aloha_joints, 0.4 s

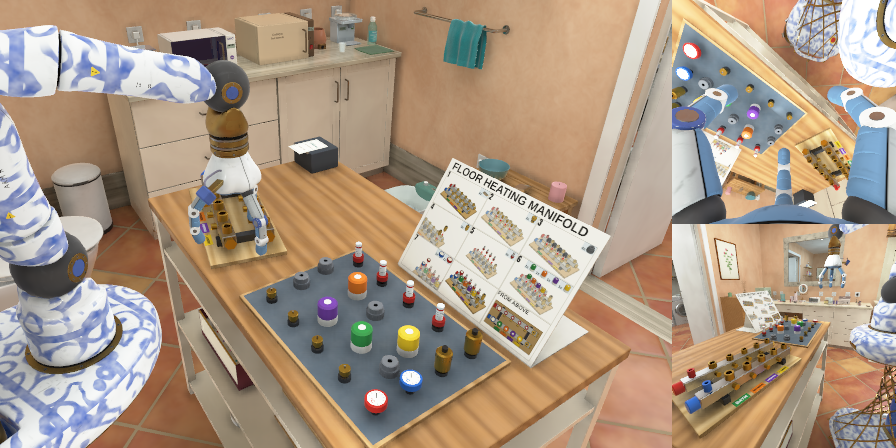R joints -19 -16 -53 117 -13 74 -106, 275 -213 313, -1 0 -100, 23 97 0, 110, tips 0 -65 147, 54 31 147, -54 31 147. Torso joints 593. Base. Camera -293 -761 801, 73 45 -52, 53 -85 1
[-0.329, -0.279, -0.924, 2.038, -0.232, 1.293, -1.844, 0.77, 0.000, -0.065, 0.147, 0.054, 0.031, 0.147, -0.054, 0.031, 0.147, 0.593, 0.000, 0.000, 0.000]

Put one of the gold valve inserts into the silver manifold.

[-0.373, -0.028, -0.944, 2.115, -0.019, 1.050, -1.682, 0.58, 0.000, -0.053, 0.147, 0.039, 0.022, 0.147, -0.039, 0.022, 0.147, 0.593, 0.000, 0.000, 0.000]
